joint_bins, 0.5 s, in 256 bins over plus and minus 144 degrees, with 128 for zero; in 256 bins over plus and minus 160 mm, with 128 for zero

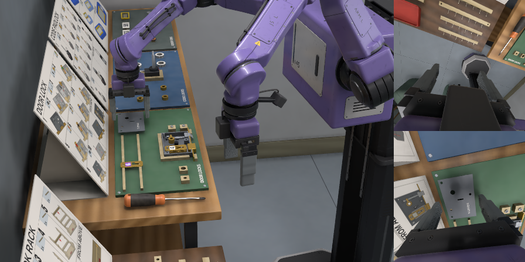R joints 99 46 66 86 -57 -87 -19, 565 -262 37, 0 0 -100, -99 15 0, 88. L joints 158 -15 -34 106 49 -77 -19, 446 381 243, 0 0 -100, 0 -100 0, 94. Torso joints 748. Base. Camera 818 1435 993, -22 -83 -51, -96 27 -1

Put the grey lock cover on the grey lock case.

127 127 127 127 127 130 128 238 128 128 128 128 128 128 128 255 128 128 128 128
